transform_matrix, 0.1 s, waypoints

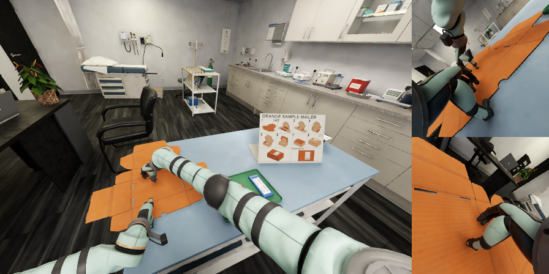R 661 19 15, 0 0 -100, 72 69 0, 44, tips 12 11 105, 18 68 105, 3 68 105. L 484 25 7, 33 -12 -94, -93 14 -34, 25, tips 13 -13 90, 13 -66 92, 5 -36 63. Base. Head -23 26. Camera 152 -35 586, 75 -35 -56, -38 -92 6
right matrix: -0.690 0.724 0.003 0.661 0.724 0.690 0.000 0.019 -0.003 0.002 -1.000 0.015; gripper: 0.044; thumb: 0.012 0.011 0.105; index: 0.018 0.068 0.105; middle: 0.003 0.068 0.105
left matrix: -0.171 -0.930 0.326 0.484 -0.983 0.139 -0.120 0.025 0.067 -0.341 -0.938 0.007; gripper: 0.025; thumb: 0.013 -0.013 0.090; index: 0.013 -0.066 0.092; middle: 0.005 -0.036 0.063
base: 0.000 0.000 0.000
head: -0.397 0.462

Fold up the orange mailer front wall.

right matrix: -0.680 0.733 0.000 0.661 0.733 0.680 -0.002 0.018 -0.001 -0.001 -1.000 0.003; thumb: 0.013 0.012 0.105; index: 0.019 0.069 0.106; middle: 0.004 0.068 0.105
left matrix: -0.167 -0.934 0.315 0.495 -0.984 0.137 -0.115 0.026 0.064 -0.329 -0.942 0.005; gripper: 0.026
head: -0.395 0.462
